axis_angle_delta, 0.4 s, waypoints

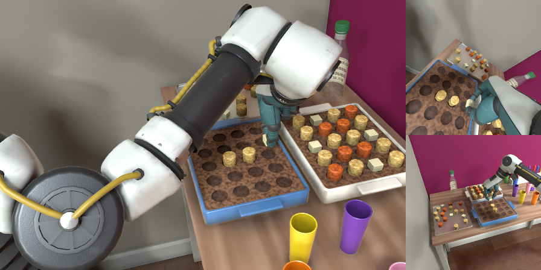R 511 -418 73, 0 0 -100, 70 71 0, 5, tips 15 33 124, 15 61 125, 6 45 63, -10 42 56, -22 42 50. Base. Camera 71 -700 487, 55 56 -61, 67 -74 -8

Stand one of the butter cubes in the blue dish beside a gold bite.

position: 0.0 0.0 -0.4; rotation: -0.14 0.05 -0.99 0.3; gripper: 0.0; thumb: 0.1 1.0 -0.2; index: 0.2 -1.0 -0.3; middle: 0.0 0.0 0.0; ring: 0.0 0.0 0.0; little: 0.0 0.0 0.0
base: 0.0 0.0 0.0
